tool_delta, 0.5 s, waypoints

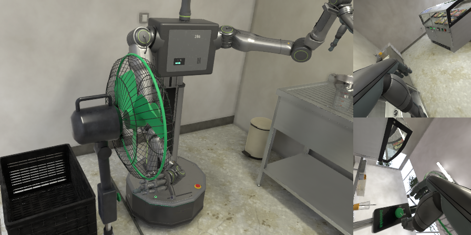R -80 762 886, -87 0 -49, 38 -63 -67, 67, tips 18 13 148, 25 98 150, 5 98 149, -15 98 145, -33 101 130. L 776 235 1287, 0 100 0, -42 0 91, 114, tips 18 13 147, 25 -124 148, 5 -124 149, -15 -125 145, -33 -123 122. Camera 1567, 4 44 90, 100 -8 0

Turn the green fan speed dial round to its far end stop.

done
